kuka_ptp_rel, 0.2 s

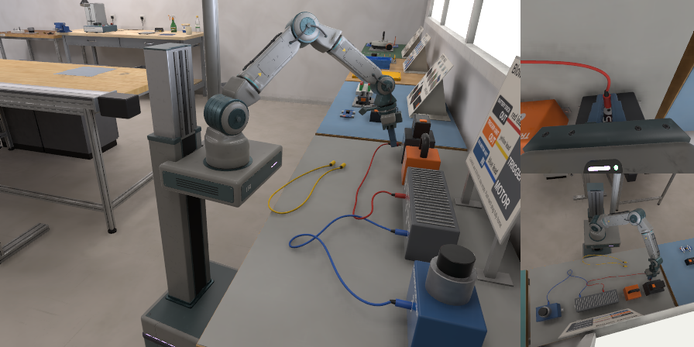R joints -64 47 -29 87 17 36 27, 536 421 57, 31 4 -95, -12 99 0, 13. Torso joints 506. Base. Camera 660 -1007 566, -39 81 -43, 90 43 0

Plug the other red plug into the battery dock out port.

PTP_REL {A1 0.66, A2 0.48, A3 0.17, A4 -1.06, A5 0.04, A6 0.47, A7 -0.26}
GRIP(0.0)
